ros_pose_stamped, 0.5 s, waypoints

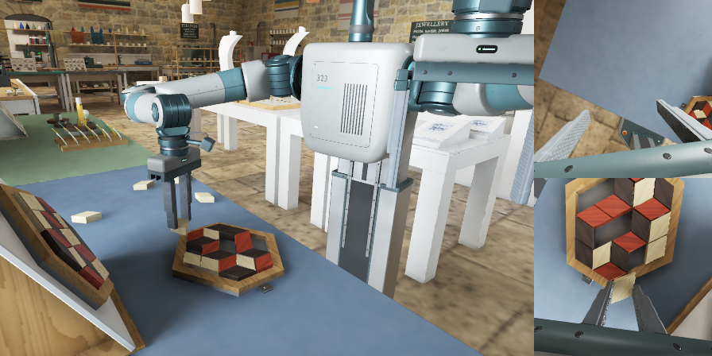R 513 -187 79, 0 0 -100, 97 25 0, 38. L 507 380 316, 0 0 -100, 40 -92 0, 128. Base. Camera 956 476 458, -71 -62 -33, -66 75 2
right_pose: {position: {x: 0.5128, y: -0.1873, z: 0.0790}, orientation: {x: 0.612, y: 0.791, z: -0.002, w: 0.000}}
right_gripper: {position: 0.0376}
left_pose: {position: {x: 0.5066, y: 0.3802, z: 0.3156}, orientation: {x: -0.979, y: -0.205, z: 0.001, w: 0.000}}
left_gripper: {position: 0.1280}
base: {forward: 0.0000, left: 0.0000, turn_left: 0.000}

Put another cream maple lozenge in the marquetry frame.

right_pose: {position: {x: 0.5205, y: -0.1257, z: 0.0632}, orientation: {x: 0.586, y: 0.810, z: 0.001, w: 0.002}}
right_gripper: {position: 0.0346}
left_pose: {position: {x: 0.5066, y: 0.3810, z: 0.3152}, orientation: {x: -0.979, y: -0.205, z: 0.001, w: 0.000}}
